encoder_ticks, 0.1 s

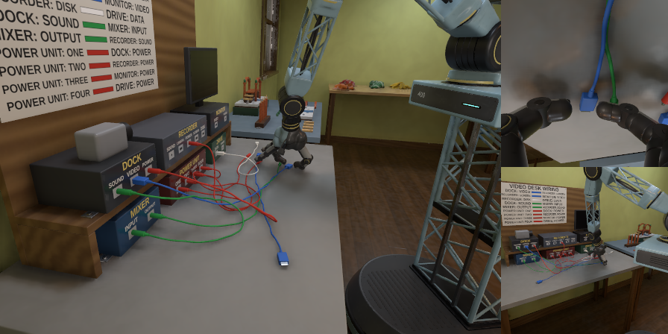R joints -15 57 -28 118 3 16 29, 555 -191 17, -14 -37 -92, 82 -56 10, 28, tips 0 -27 158, 30 122 159, 0 24 160, -30 122 159. Torso joints 583. Camera 847 884 421, -12 -93 -35, -99 12 2
1881,2693,1729,3393,2084,2229,2378,28,0,-27,158,30,122,159,0,24,160,-30,122,159,583

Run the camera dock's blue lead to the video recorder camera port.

1876,2686,1726,3383,2083,2249,2379,28,0,-27,158,30,125,157,0,24,159,-30,125,156,583
